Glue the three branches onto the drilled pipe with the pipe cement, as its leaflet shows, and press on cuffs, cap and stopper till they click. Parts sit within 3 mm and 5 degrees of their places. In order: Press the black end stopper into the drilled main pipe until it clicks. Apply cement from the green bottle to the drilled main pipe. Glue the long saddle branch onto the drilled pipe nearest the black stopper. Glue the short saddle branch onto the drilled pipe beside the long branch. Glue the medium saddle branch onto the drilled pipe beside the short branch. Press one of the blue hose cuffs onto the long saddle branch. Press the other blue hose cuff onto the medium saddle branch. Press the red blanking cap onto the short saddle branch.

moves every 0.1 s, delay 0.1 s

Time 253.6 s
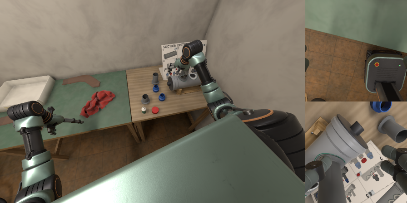C557 R535626389483595526414473544067t500458645i512542647m488542647e575609312 L372650303496600508591500541126t500575645i512426647m488426647e405619230 E476556

R454530490476504514500
R453530489476505512500
R453529488477506508500
R455527487480505504500
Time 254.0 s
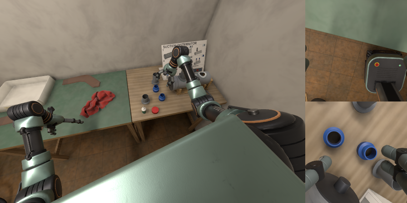C557 R514640384464593491424476560067t500458645i512542647m488542647e556609317 L372650303496600508591500541126t500575645i512426647m488426647e405619230 E476556

R457524485482504501500
R463520485485504498500
R470516487489503497500
R478511489492501497500
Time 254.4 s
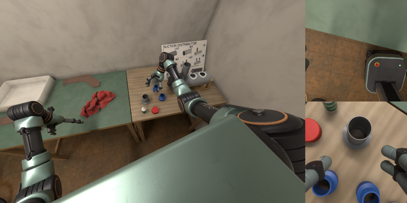C557 R496650377463588470428493569067t500458645i512542647m488542647e541605320 L373650303496600508591500541126t500575645i512426647m488426647e405619230 E476556

R486507492496500497500
R494503496
R500500498500501500500
R501499499
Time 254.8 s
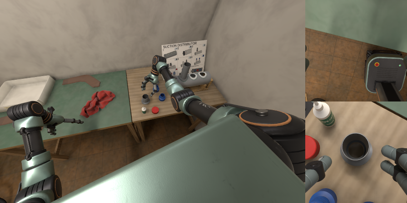C557 R491653375466587465428500569067t500458645i512542647m488542647e538603320 L373650303496600508591500541126t500575645i512426647m488426647e405619230 E476556

hold
R500500499t500502501i500497500m500497500
R498506497t500506500i500496500m500496500
R496512494t500502500i500498500m500498500
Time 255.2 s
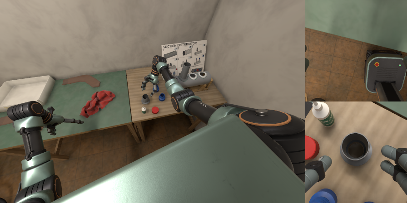C557 R490654375465587465429500570065t500459645i512541647m488541647e537603320 L372650303496600508591500541126t500575645i512426647m488426647e405619230 E476556

R495515492499499500500m500499500
R495514493
R495513494
R496512493
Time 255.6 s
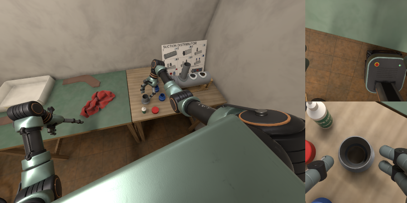C557 R488660372465586464428500569062t500460645i512539647m488539647e536604318 L372650303496600508591500541126t500575645i512426647m488426647e405619230 E476556

R496510493
R497508495
R499505497
hold
